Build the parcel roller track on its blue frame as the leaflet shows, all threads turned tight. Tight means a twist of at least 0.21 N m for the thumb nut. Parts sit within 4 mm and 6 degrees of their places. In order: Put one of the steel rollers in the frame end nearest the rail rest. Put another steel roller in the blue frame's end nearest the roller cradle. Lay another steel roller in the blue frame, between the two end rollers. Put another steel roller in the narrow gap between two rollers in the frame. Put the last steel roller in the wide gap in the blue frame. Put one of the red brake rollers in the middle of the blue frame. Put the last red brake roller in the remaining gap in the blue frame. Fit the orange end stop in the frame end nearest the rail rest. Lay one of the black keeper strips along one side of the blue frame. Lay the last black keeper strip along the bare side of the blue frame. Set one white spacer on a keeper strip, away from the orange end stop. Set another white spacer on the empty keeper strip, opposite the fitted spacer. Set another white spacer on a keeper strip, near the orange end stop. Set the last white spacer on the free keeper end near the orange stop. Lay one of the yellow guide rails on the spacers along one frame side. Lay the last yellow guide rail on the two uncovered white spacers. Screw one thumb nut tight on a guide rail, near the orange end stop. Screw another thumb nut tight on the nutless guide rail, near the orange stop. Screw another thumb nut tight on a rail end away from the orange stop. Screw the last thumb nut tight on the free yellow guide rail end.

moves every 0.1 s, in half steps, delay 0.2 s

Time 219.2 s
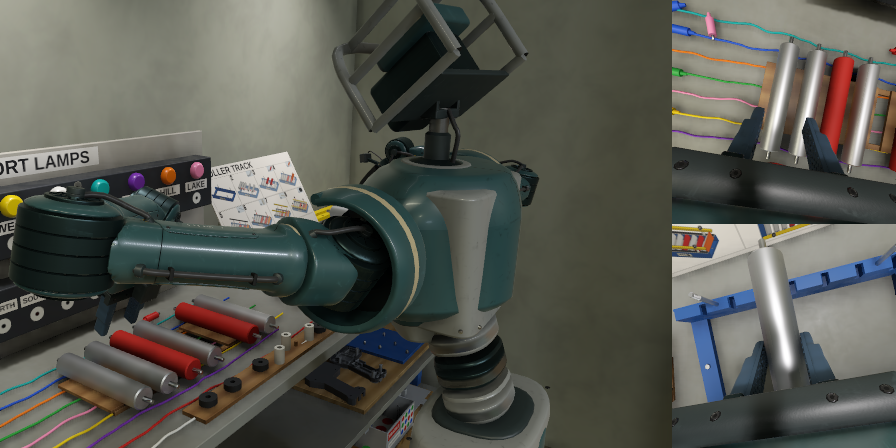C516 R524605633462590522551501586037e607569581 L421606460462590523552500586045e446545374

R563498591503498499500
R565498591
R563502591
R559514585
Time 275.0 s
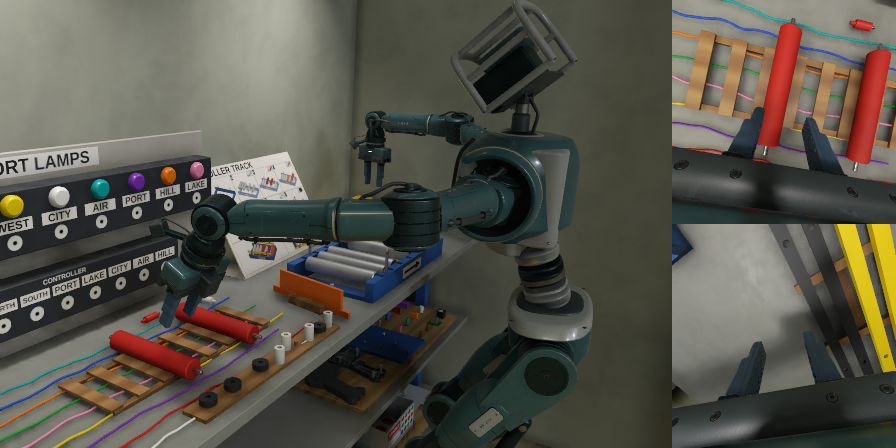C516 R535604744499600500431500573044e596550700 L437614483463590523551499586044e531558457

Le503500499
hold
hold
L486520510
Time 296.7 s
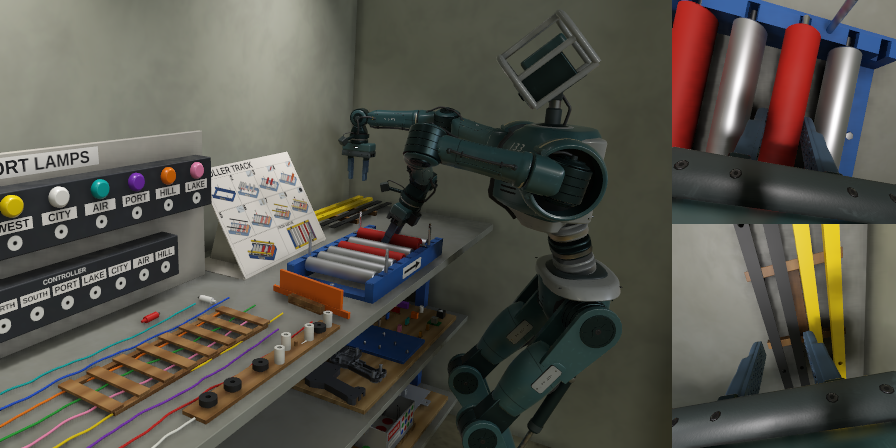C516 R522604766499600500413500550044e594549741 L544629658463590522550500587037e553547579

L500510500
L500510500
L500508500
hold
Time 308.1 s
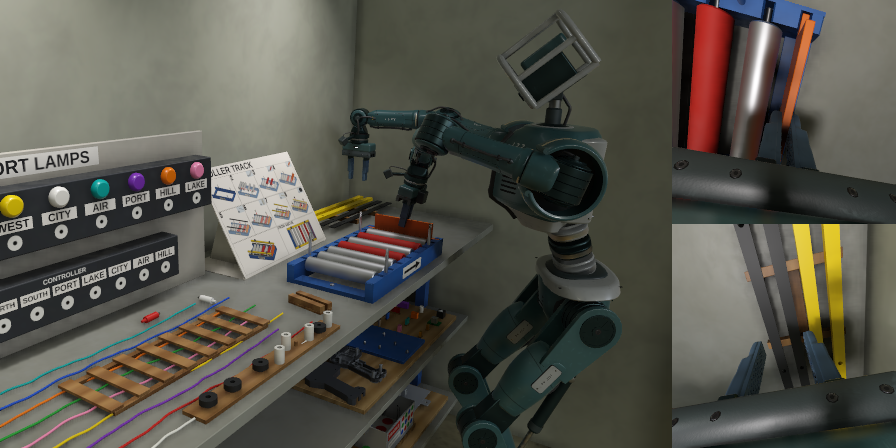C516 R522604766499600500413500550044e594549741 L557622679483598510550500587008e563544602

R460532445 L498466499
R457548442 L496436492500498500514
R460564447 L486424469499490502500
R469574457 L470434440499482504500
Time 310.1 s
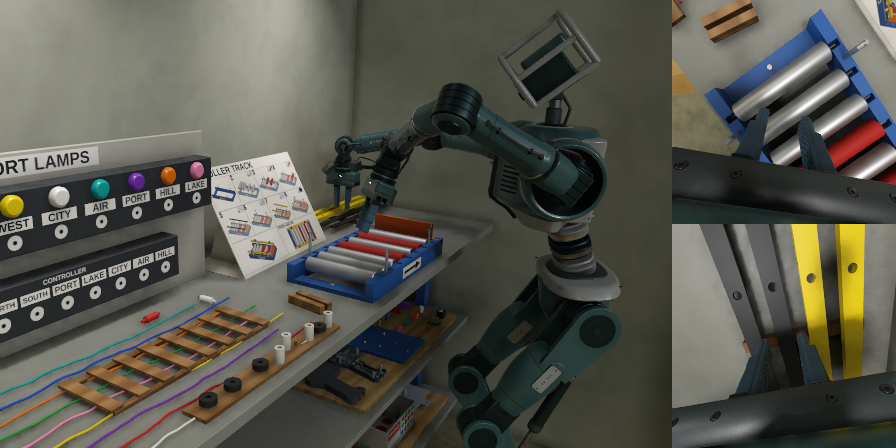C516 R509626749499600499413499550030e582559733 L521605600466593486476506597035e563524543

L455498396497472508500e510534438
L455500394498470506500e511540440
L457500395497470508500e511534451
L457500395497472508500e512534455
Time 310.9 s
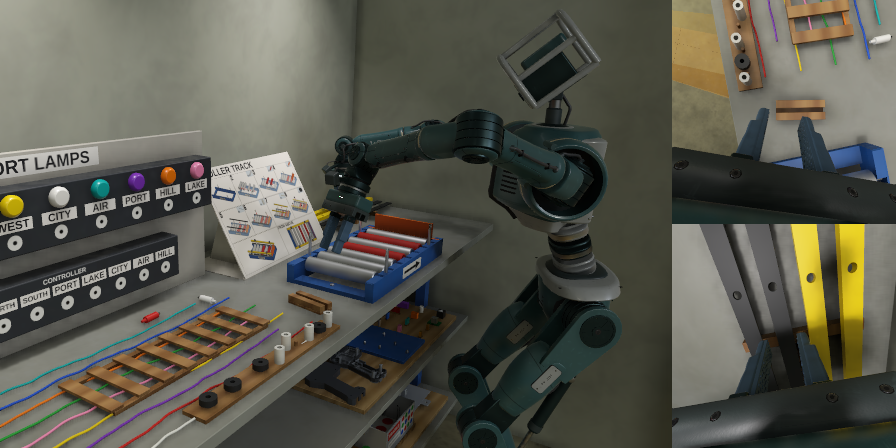C516 R509626749499600499413499550030e582559734 L501604556467589469437504578035e569536520

L458498398497472508500e502528484
L458498400497472508500e497528490
R500500500 L464500411498474506500
L471498432498480506500
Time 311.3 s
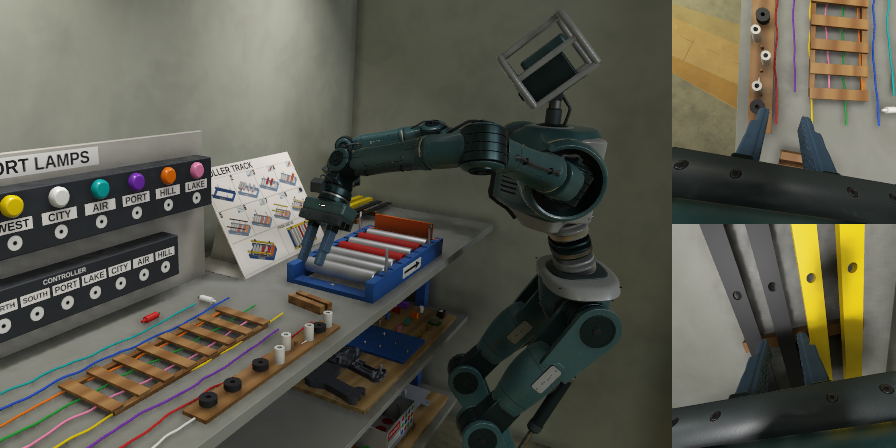C516 R509626749499600499413499550030e582559734 L491603534470587461422501563035e570540516

L483498464
hold
hold
hold
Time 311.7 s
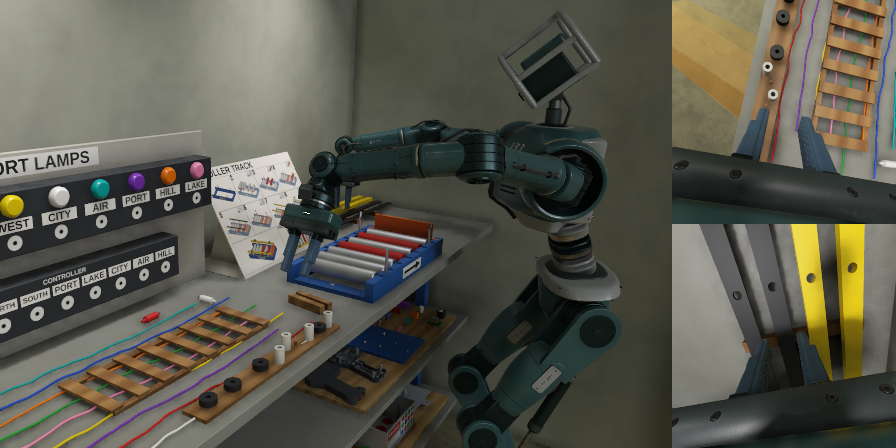C516 R509626749499600499413499550030e582559734 L485603519473586456414499551035e569544516

L500500500
hold
R504508506
R512522519
R515530529
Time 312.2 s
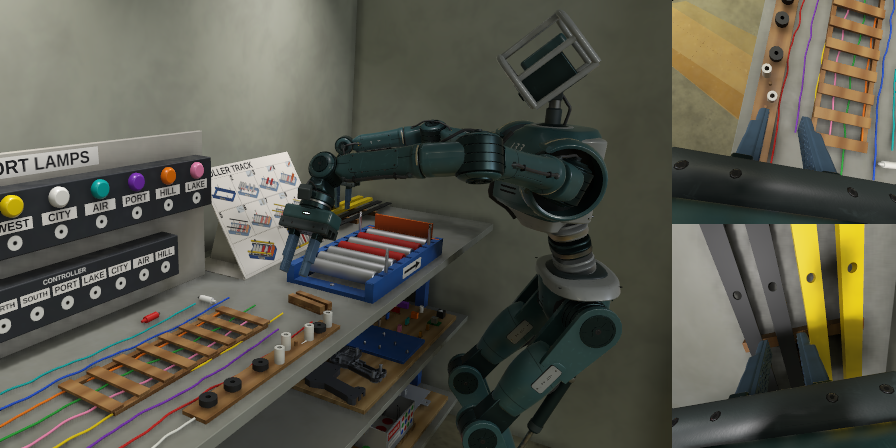C516 R509626749499600499413499550030e582559734 L485603519473585456414499551035e569544516

R515530529
R515526524
R515524523
R510518519
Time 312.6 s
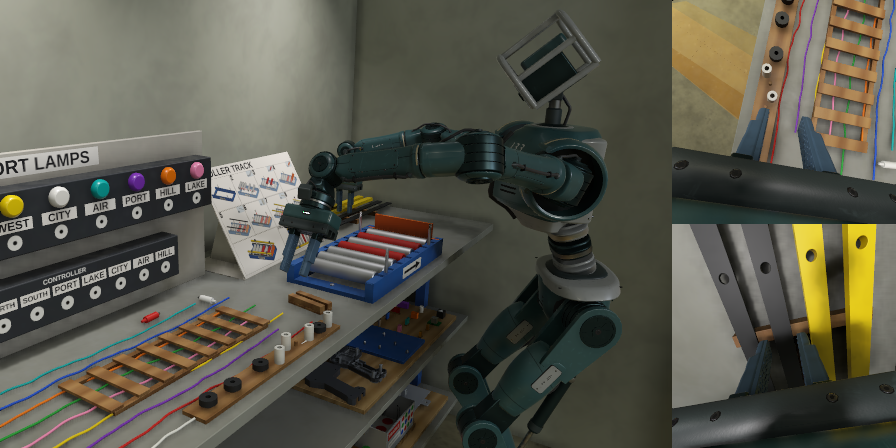C516 R512632754499600499413499550030e584562735 L485603519473585456414499551035e569544516

hold
hold
hold
R500500500500500500479
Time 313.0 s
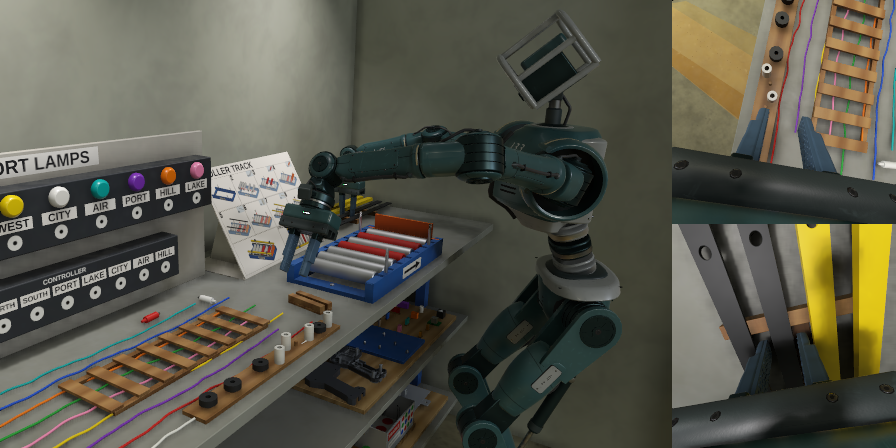C516 R514635757499600499413499550030e585564736 L485603519473585456414499551035e569544516

hold
hold
hold
hold
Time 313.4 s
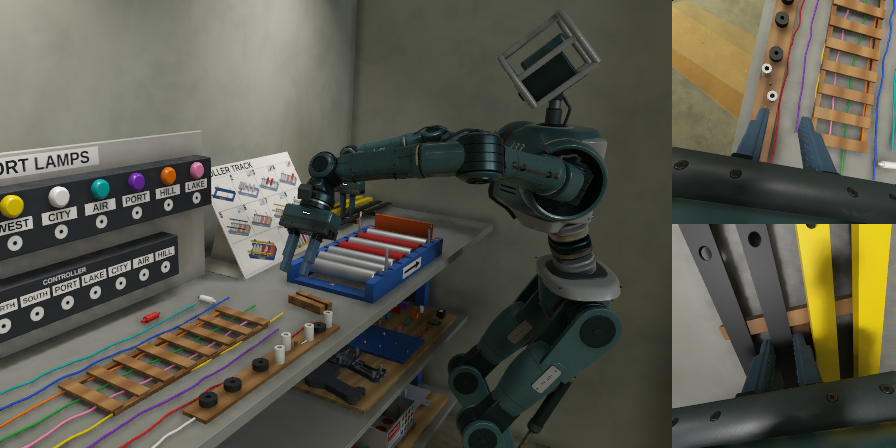C516 R514635757499600499413499550022e585564736 L485603519473586456414499551035e569544516

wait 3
R500468500
R500434500
R501406498
R500398489
R496408464e510448502
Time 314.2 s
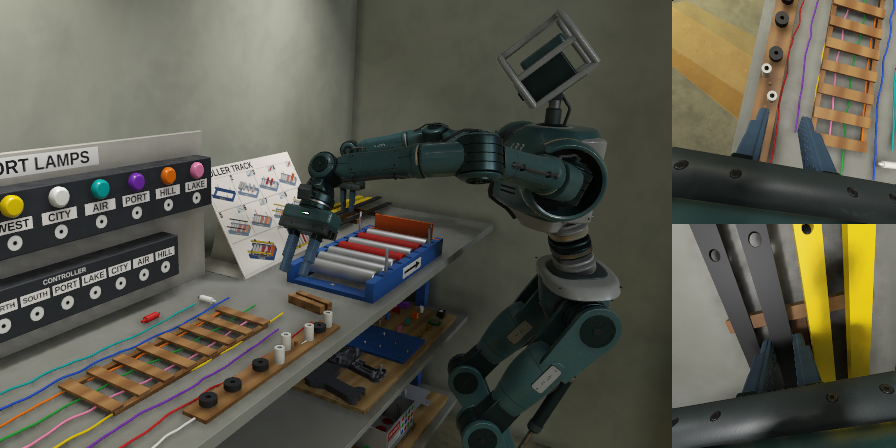C516 R514629757499600499413499550021e586560737 L485603519473585456414499551035e569544516

R493426436
R490456411
R488482398
R486494391
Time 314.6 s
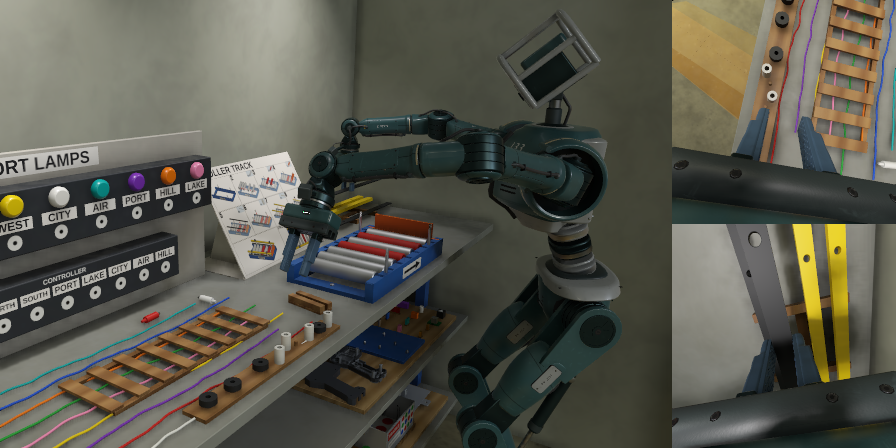C516 R513609750498600500413499550021e588550738 L485603519473585456414499551035e569543516

R486494391
R488494392
R489496390
R488496392e470484466
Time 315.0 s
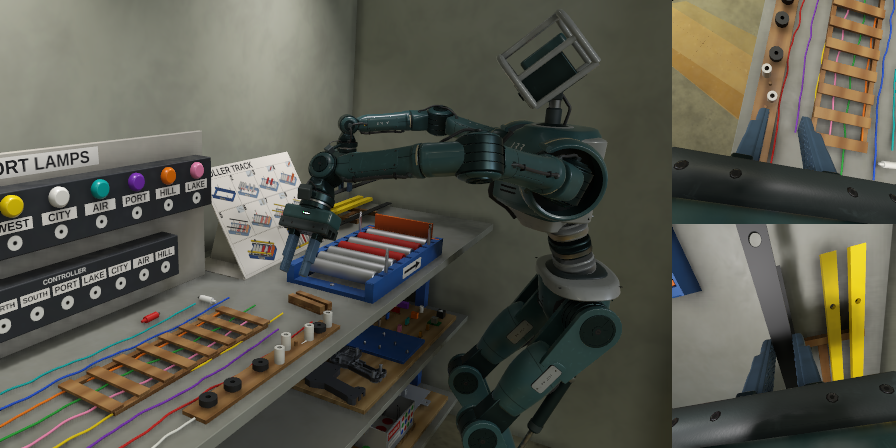C516 R511606727499600500413499550021e586547735 L485603519473585456414499551035e569543516

R486494391
R486494391
R488496392
R488496392
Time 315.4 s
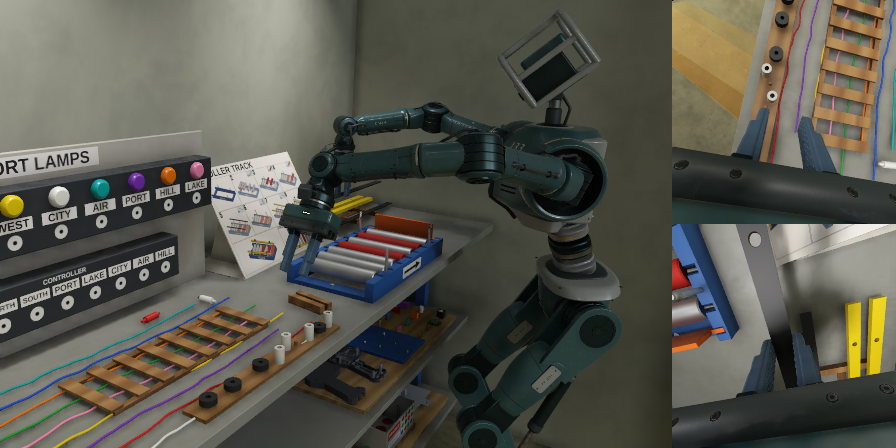C516 R508605704499600500413499550021e580544728 L485603519473585456414499551035e569543516

R488494392
R488494392
R488494392e464490428
R486496393
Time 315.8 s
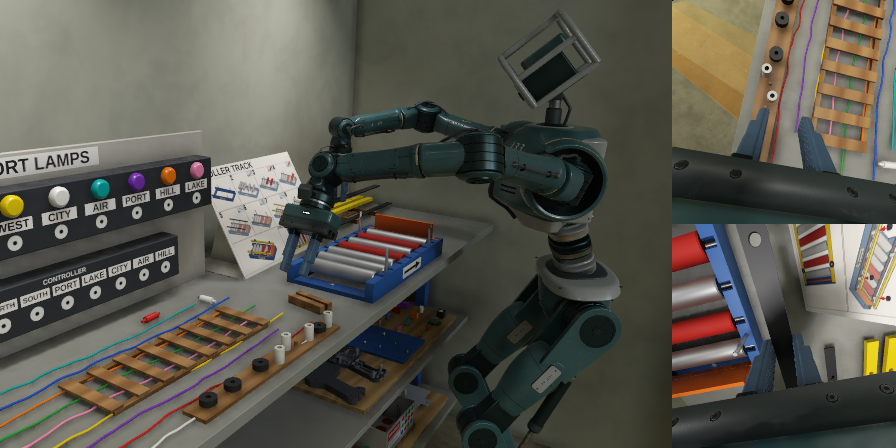C516 R506604680499600500413499550021e572543717 L485603519473585456414499551035e569543516

R486494393
R488496392
R489498396
R491514418
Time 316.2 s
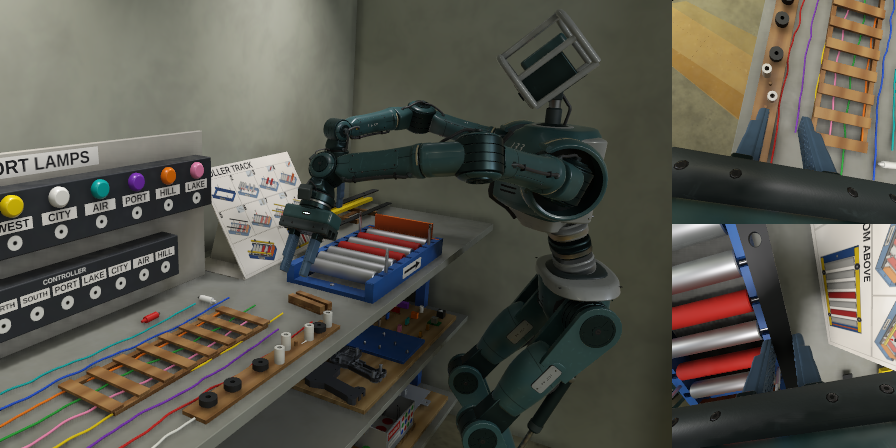C516 R503603657499600499413500550021e564542700 L485603519473585456414499551035e569544516

R494530447
R496534475
R499528491
R500516500
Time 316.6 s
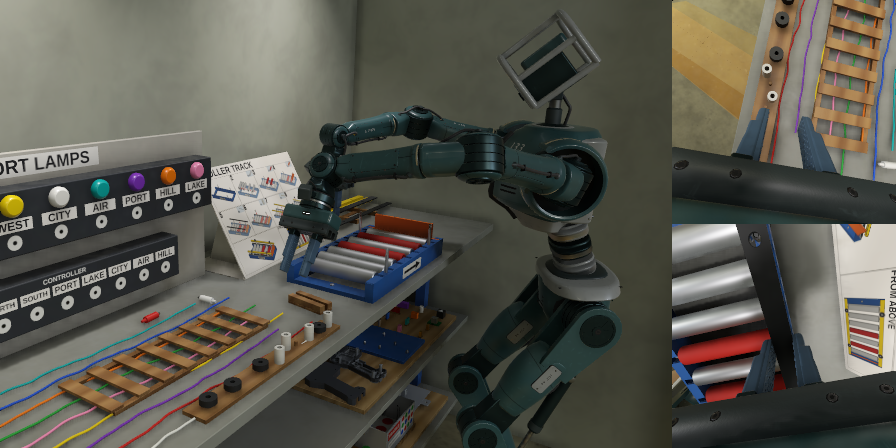C516 R501606639499600499413500550021e561546685 L485603519473586456414499551035e569543516

hold
hold
hold
hold
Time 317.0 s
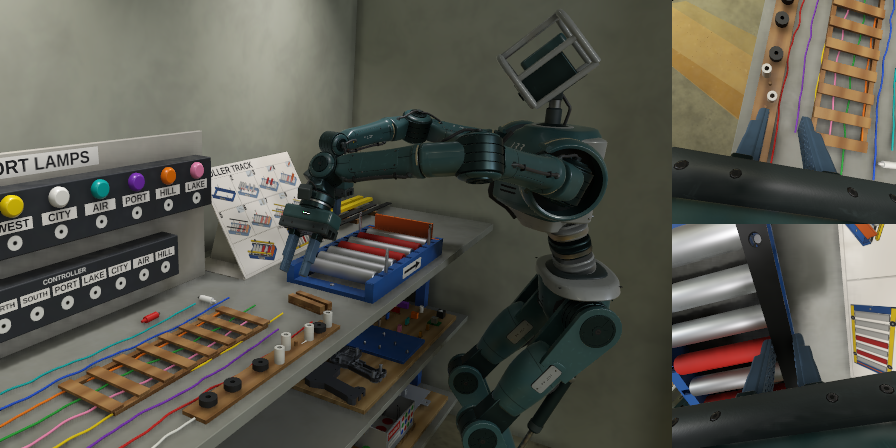C516 R501610638499600499413500550021e560548684 L485603519473585456414499551035e569543516

R498502499
R496506499
R498510499
R500510500
R502510501
R500508500
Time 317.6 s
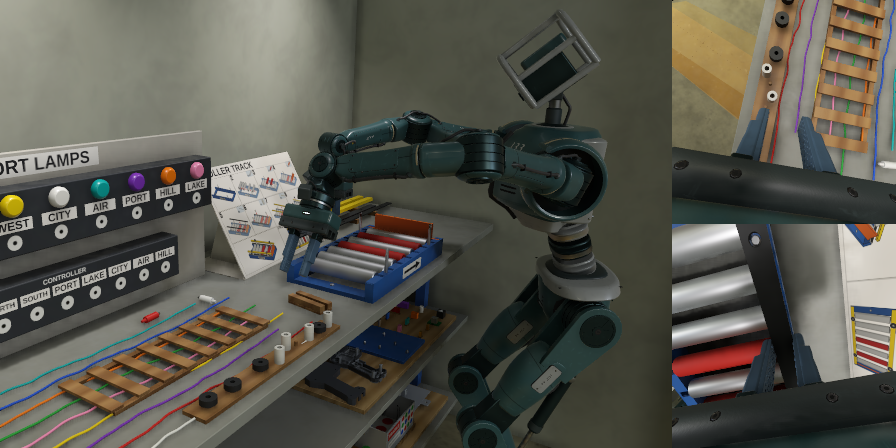C516 R501611638499600499413500550021e560549684 L485603519473586456414499551035e569544516

hold
hold
hold
R498508499
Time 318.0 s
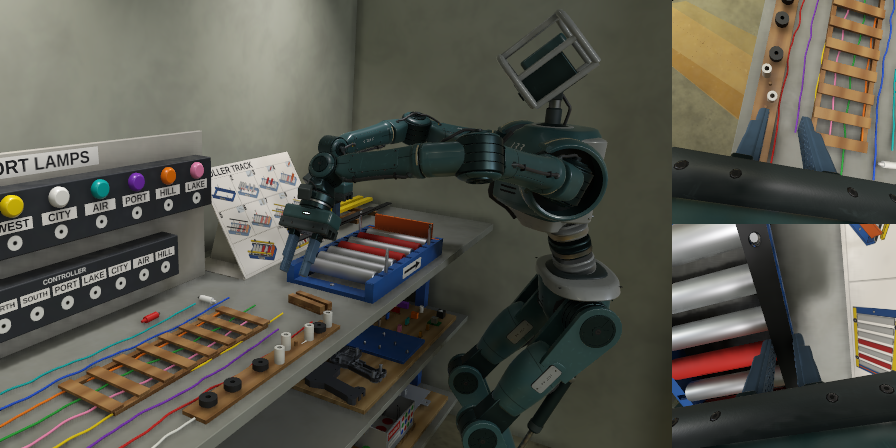C516 R501613638499600499413500550021e560549684 L485603519473586456414499551035e569544516

R496516499
R502514501
R508508503
R506504502
R500506500
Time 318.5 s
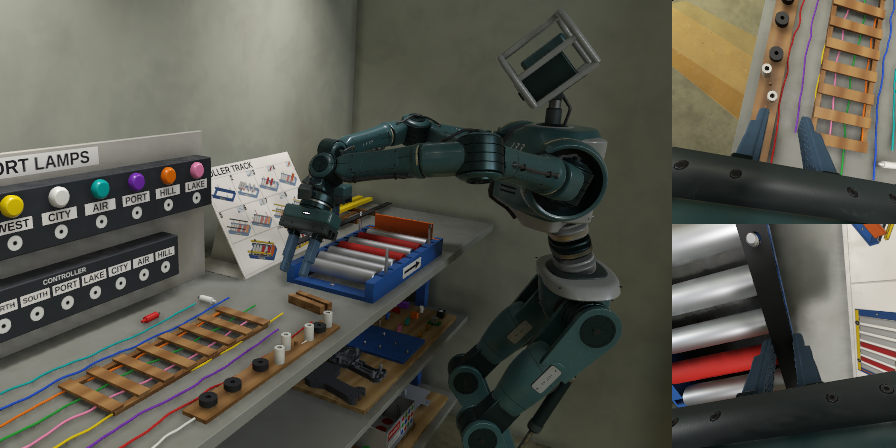C516 R500615638499600499413500550021e560551684 L485603519473586456414499551035e569544516

hold
hold
hold
R500520500
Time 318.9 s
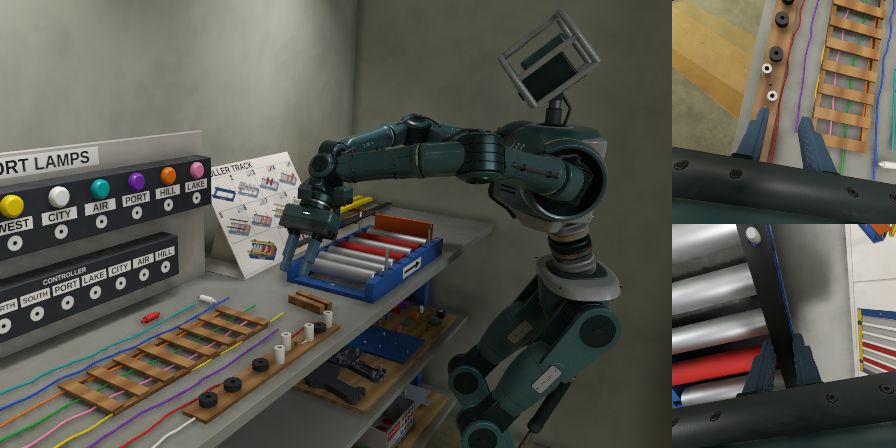C516 R501616638499600499413500550021e560551684 L485603519473586456414499551035e569544516

R500540500
R500548500
R500542500
R500526500
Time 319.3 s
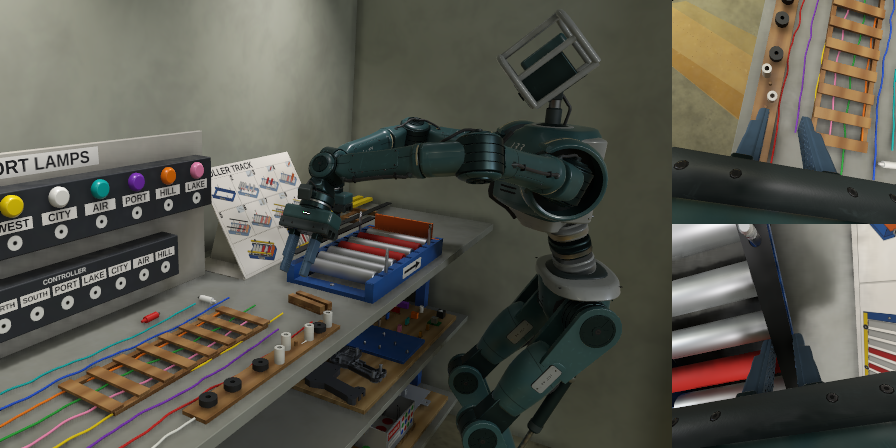C516 R501622638499600499413500550021e559553684 L485603519473586456414499551035e569544516

R500514500502500501510
R500514500503500499507
R501514496501500498500
R501514496
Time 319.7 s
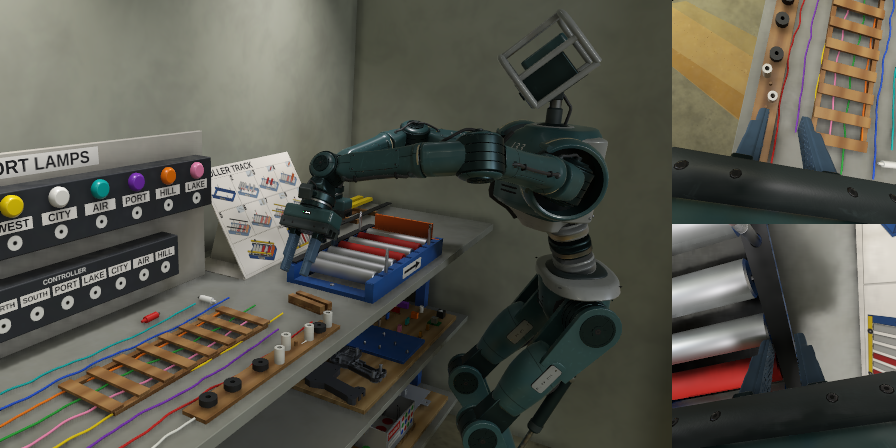C516 R500625638499600499413499550029e559556684 L485603519473585456414499551035e569543516

R501508496
R501482496
R503446499
R503414514499500502503
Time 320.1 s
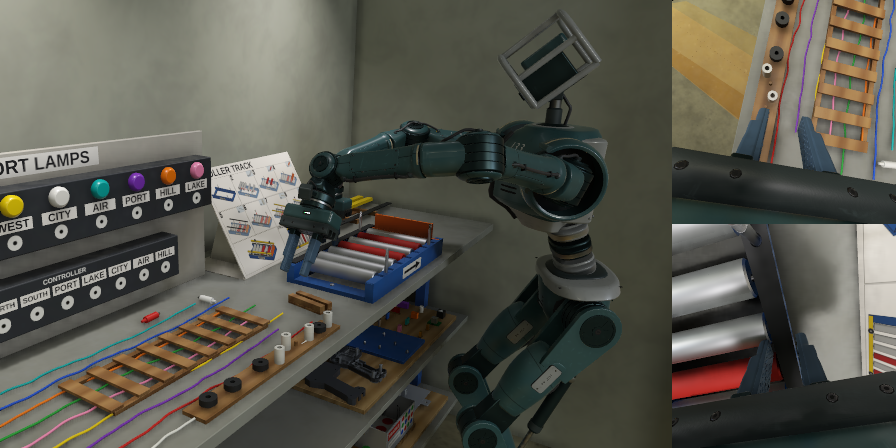C516 R501625638500600499413500550028e559556683 L485603519473585456414499551035e569544516

R507408532
R510434565e518450557
R514466590e523464577
R517490606e524484585
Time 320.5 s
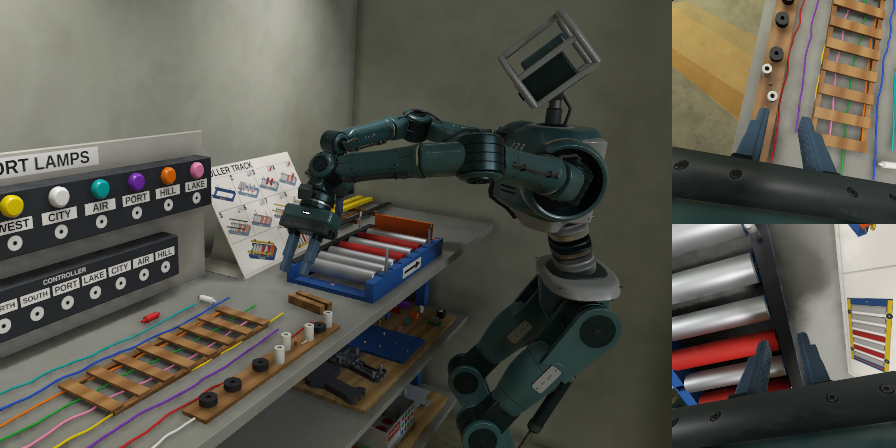C516 R502608642499600499413499550031e561548688 L485603519473586456414499551035e569544516

R518498609
R519502607
R519502607
R518502609
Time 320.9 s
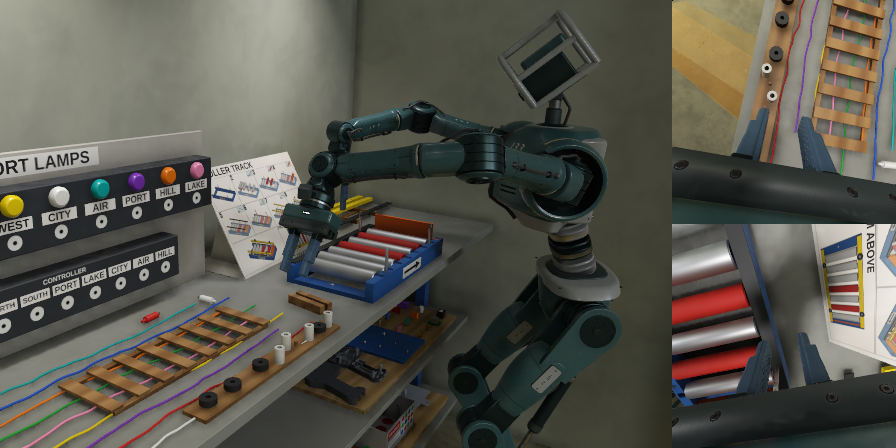C516 R505605665498600499413499550031e566543706 L485603519473586456414499551035e569544516

R516500608
R517500606
R519502607
R518502609
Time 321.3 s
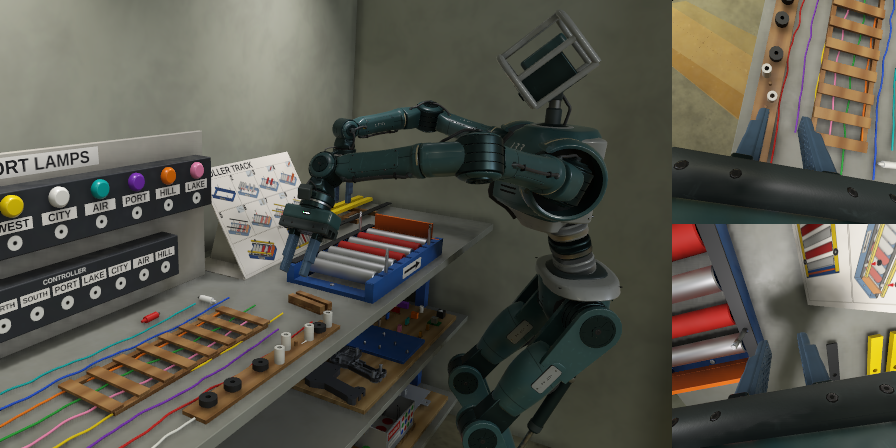C516 R509606688498600499413499550031e575543722 L485603519473586456414499551035e569544516

R518502609e540502542
R517500606
R517502606
R518516604
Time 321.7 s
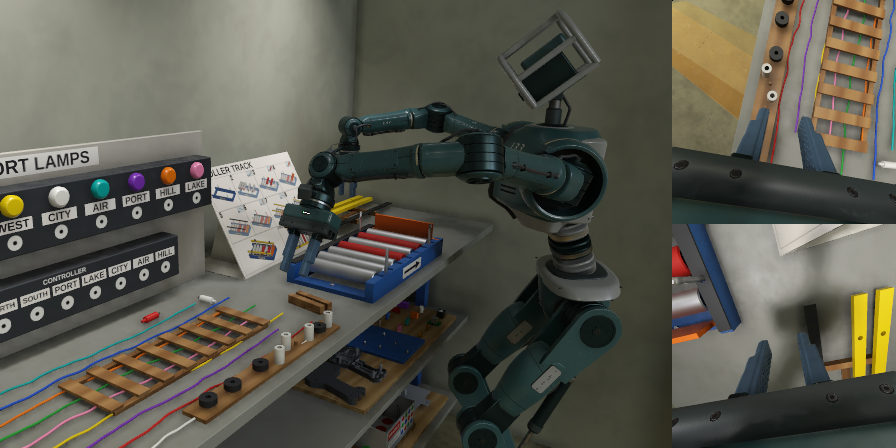C516 R513606711499600499413499550031e584545733 L485603519473586456414499551035e569544516

R517532600
R514556586
R511574570
R508578550
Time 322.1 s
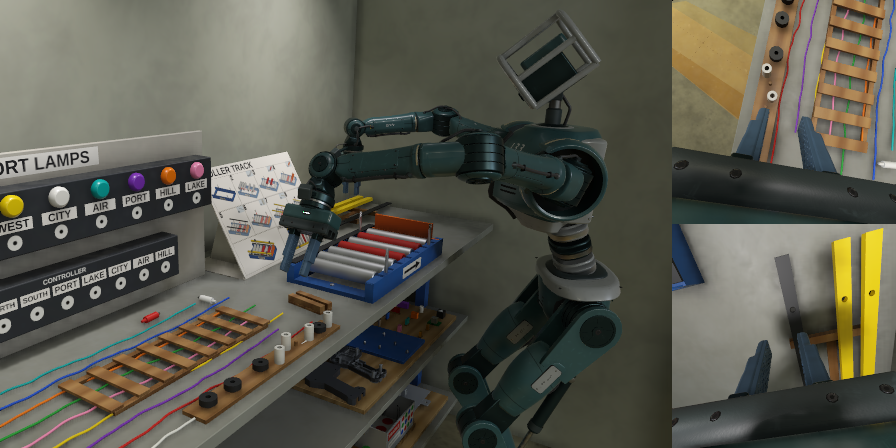C516 R517611733498600499413499550031e591548740 L485603519473586456414499551035e569544516

R505566534
R503540516
hold
hold
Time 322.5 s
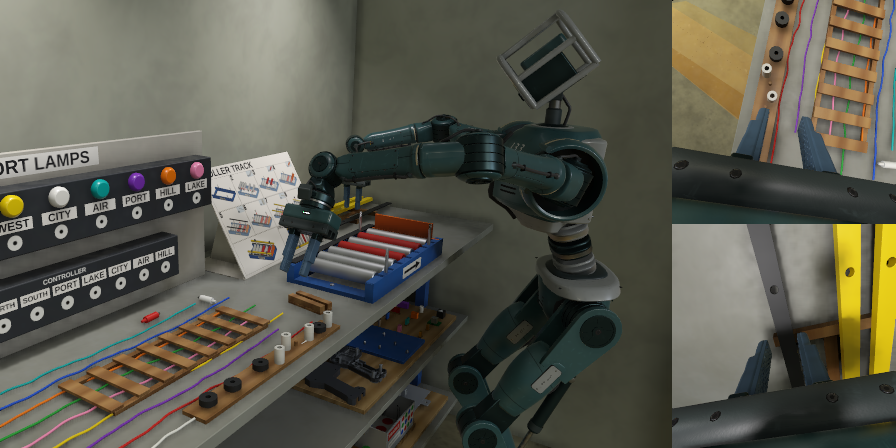C516 R518626743499600499413499550031e592555741 L485603519473586456414499551035e569544516

hold
R508514513
R516528527
R519532530
R516526527
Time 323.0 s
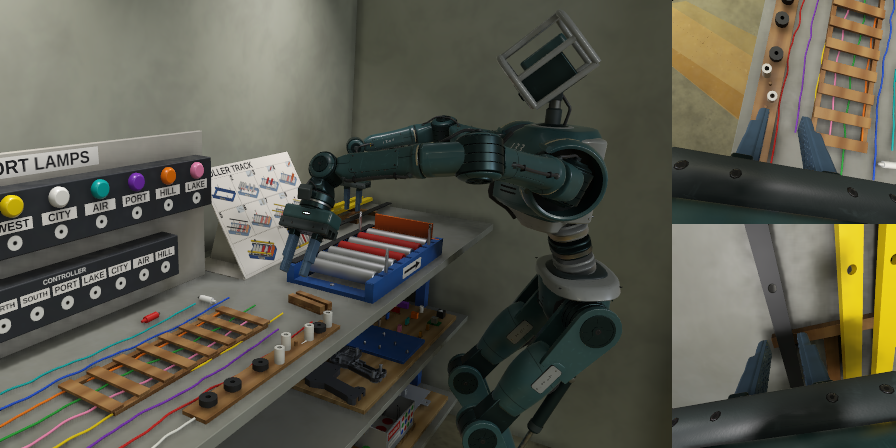C516 R518627744498600499413499550031e593556742 L485603519473586456414499551035e569544516

R515524524
R513522522
R508514513
R502506505
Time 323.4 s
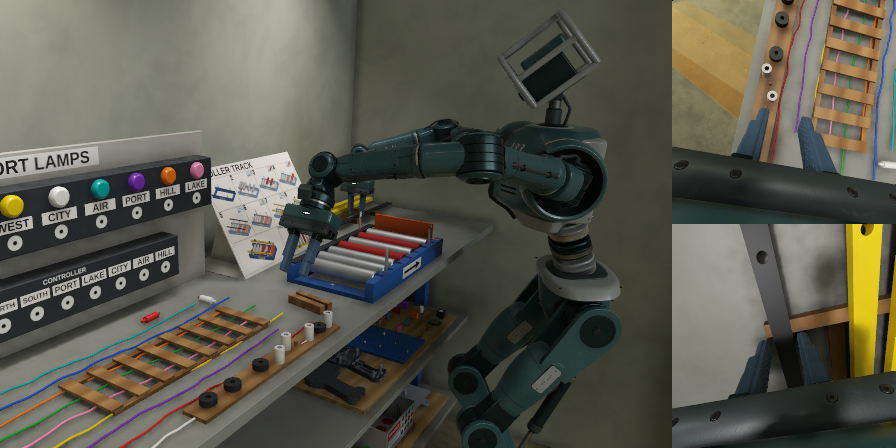C516 R522633750499600499413499550031e595559743 L485603519473586456414499551035e569544516

hold
R500500500500500500478
hold
hold
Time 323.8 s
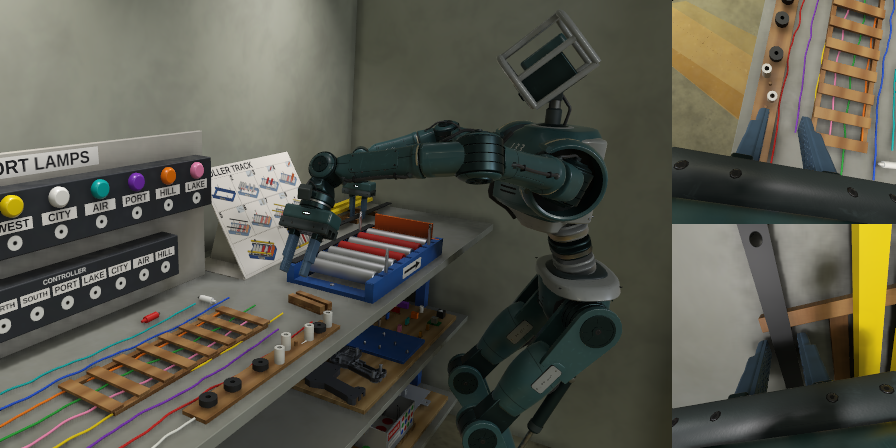C516 R523635752499600499413499550031e596560744 L485603519473586456414499551035e569544516

hold
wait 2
R500466500e504480501
R500432500
R499406497
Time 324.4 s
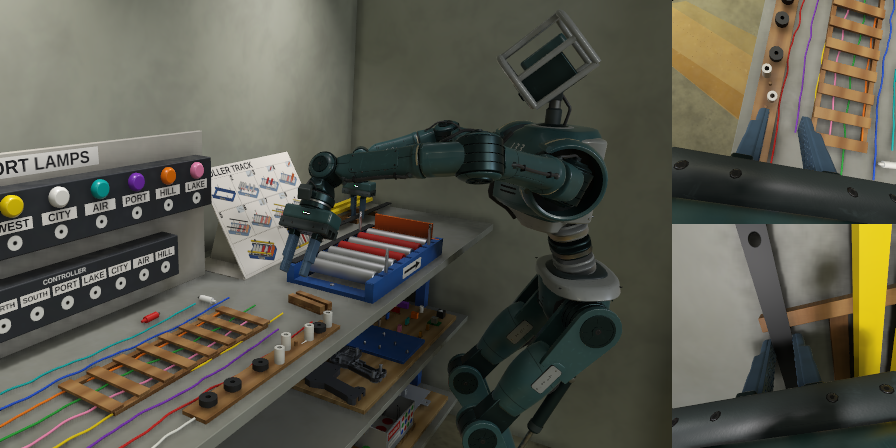C516 R523635752499600499413499550021e596560744 L485603519473585456414499551035e569544516

R502398490
R507408464
R513428435
R517458411
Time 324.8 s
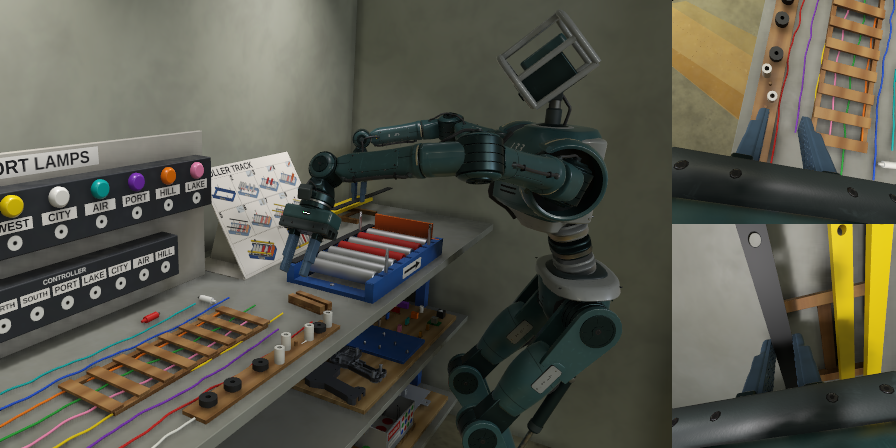C516 R523617751498600499413499550021e598553745 L485603519473585456414499551035e569544516

R520482399e508482501
R520496392
R518496392
R520496392
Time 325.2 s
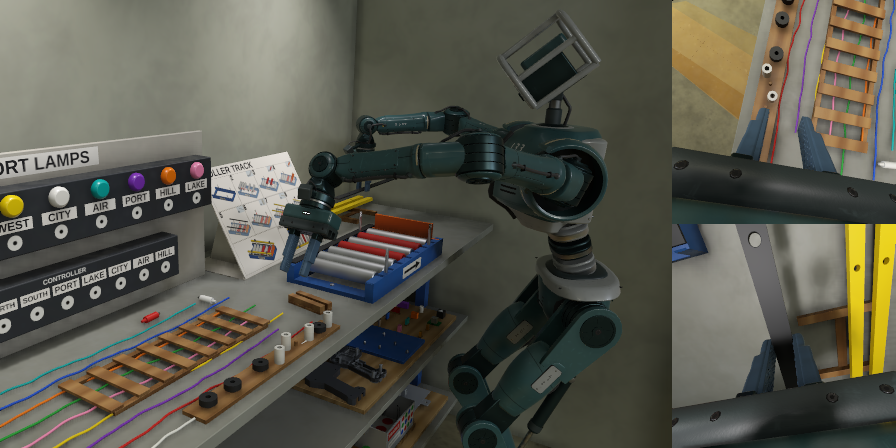C516 R527607734498600500413499550021e602548746 L485603519473585456414499551035e569544516

R520496392
R520496392e473480480
R520496392
R520496392
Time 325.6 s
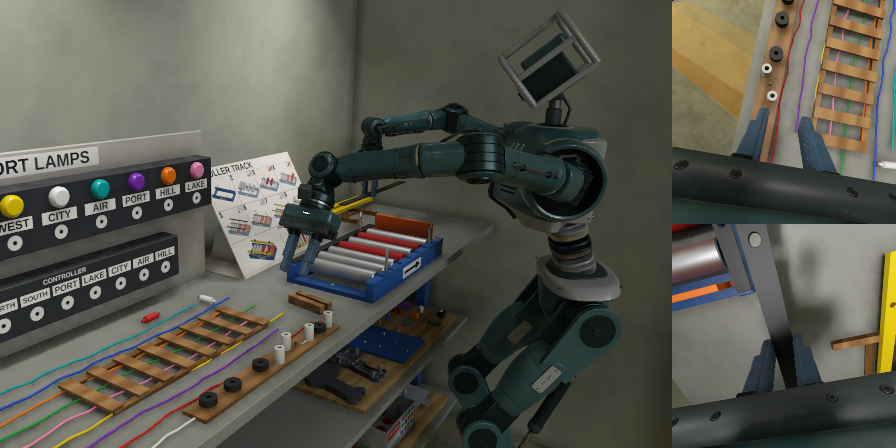C516 R531606710498600500413499550021e599546744 L485603519473585456414499551035e569544516

R520496392
R518496392
R520496392e452478451
R519496394e453476447
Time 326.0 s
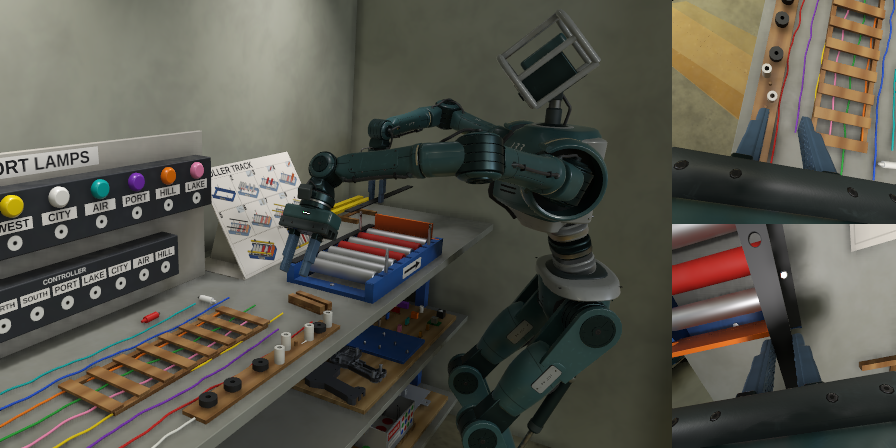C516 R535605687499600500413499550021e591542738 L485603519473585456414499551035e569544516

R519494394e452480440
R518496392e451486436
R520496392e454484428
R520496392e456484422
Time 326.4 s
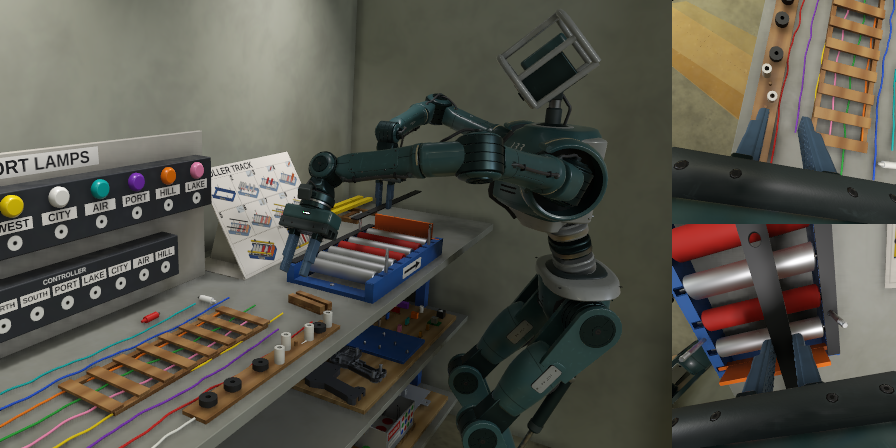C516 R539605664499600500413499550021e581537726 L485603519473585456414499551035e569543516

R518494392e460486417
R519496394e463490414
R519496394e469492410
R518496392
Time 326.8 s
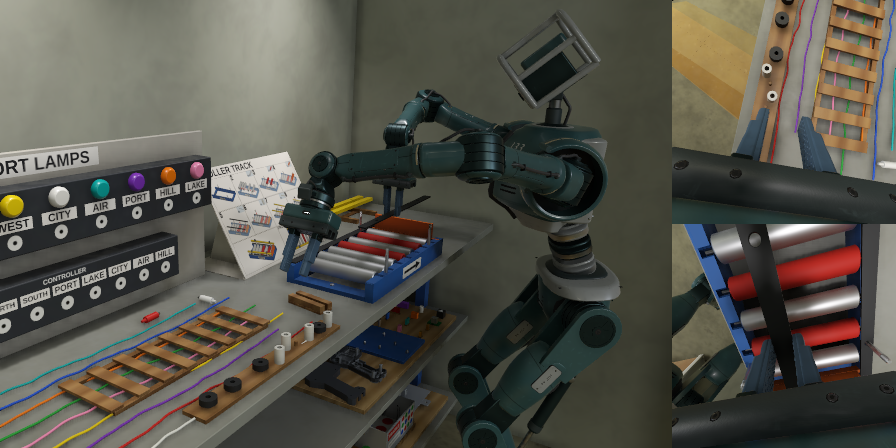C516 R544604640499600499413499550021e571534709 L485603519473585456414499551035e569544516

R518498396
R515514418
R509530446
R505534474
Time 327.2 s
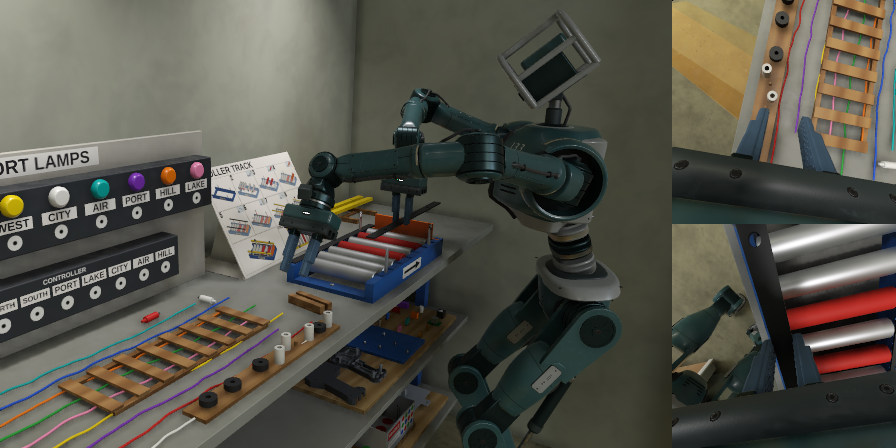C516 R548603617499600499413500550021e565533689 L485603519473585456414499551035e569544516

R500528494
R500516500
hold
hold
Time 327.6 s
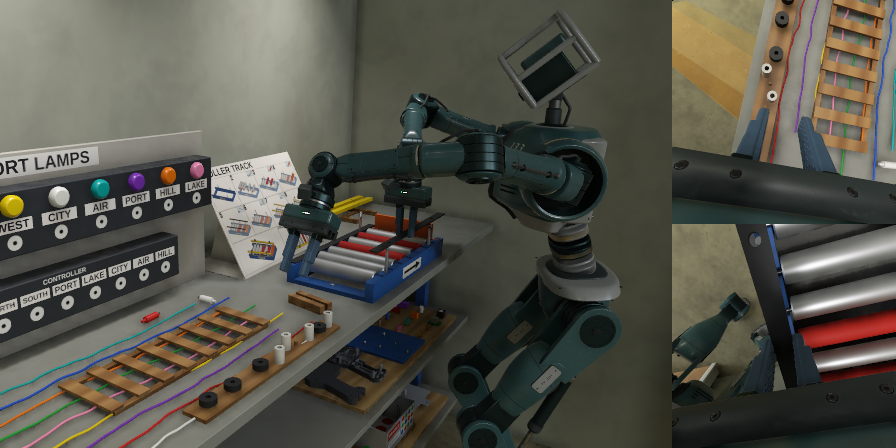C516 R549609610499600499413500550021e563536682 L485603519473586456414499551035e569544516

hold
R499500502
R497502501
R497506501
R500510500
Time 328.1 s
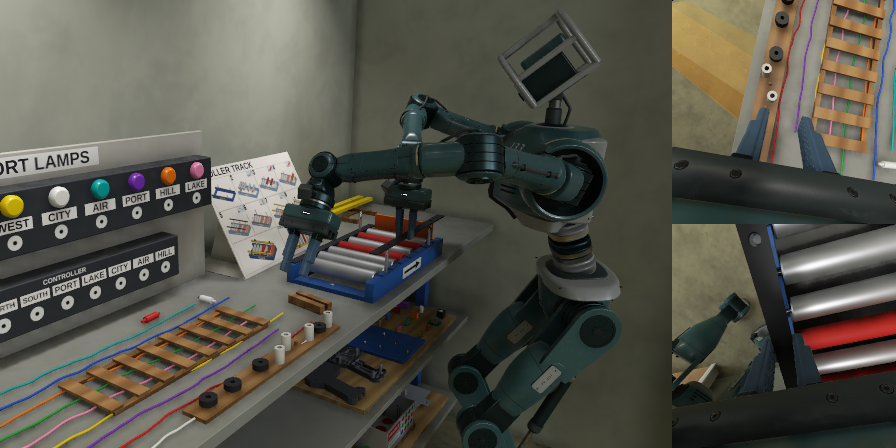C516 R549610610499600499413500550021e563537682 L485603519473586456414499551035e569544516

R500510500
R500510500
R500510500
hold
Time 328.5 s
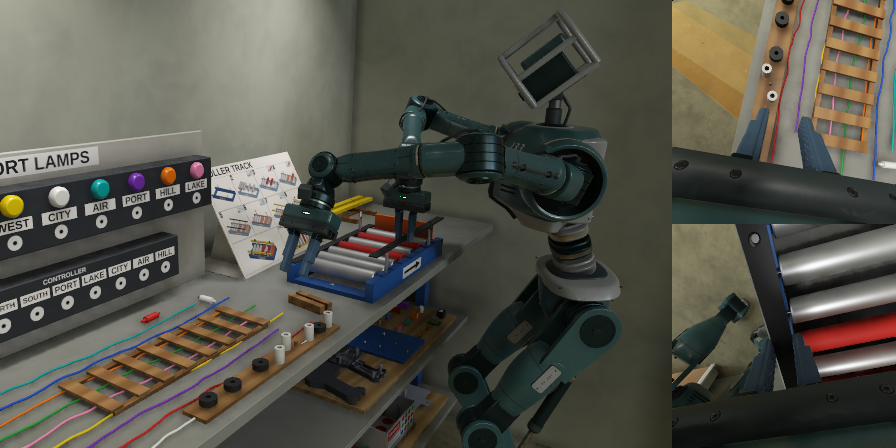C516 R549612610499600499413500550021e563538682 L485603519473586456414499551035e569544516

hold
hold
R501508504
R500516506
R502516501
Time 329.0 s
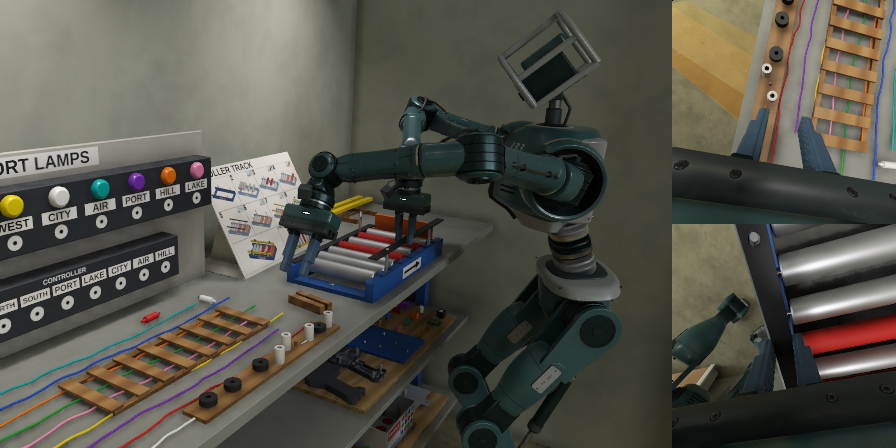C516 R549613610499600499413500550021e562538682 L485603519473586456414499551035e569544516

R504510495
R503506497
R499506502
hold
